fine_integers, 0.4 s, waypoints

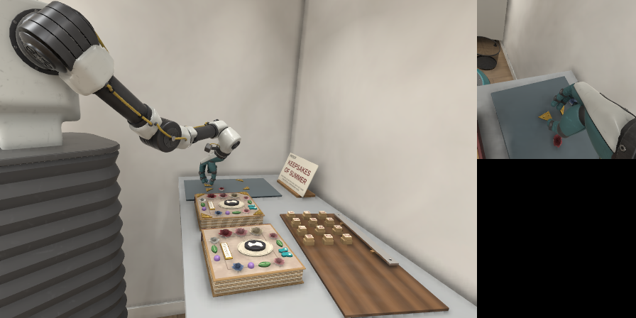R 559 -14 51, 0 -1 -100, -1 100 -1, 26, tips 15 26 124, 23 67 126, 6 68 126, -10 40 66, -21 40 59. Base. Camera -157 -777 398, 75 62 -23, 65 -76 5
55896,-1414,5057,166,-31406,129,2625,1510,2623,12437,2340,6720,12591,592,6778,12558,-968,3986,6623,-2148,3951,5908,0,0,0

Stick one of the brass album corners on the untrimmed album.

56099,-1488,2795,166,-31411,-79,2611,1529,2612,12473,2336,6713,12592,590,6770,12561,-1052,3991,6580,-2145,3949,5878,-11,-2,-3
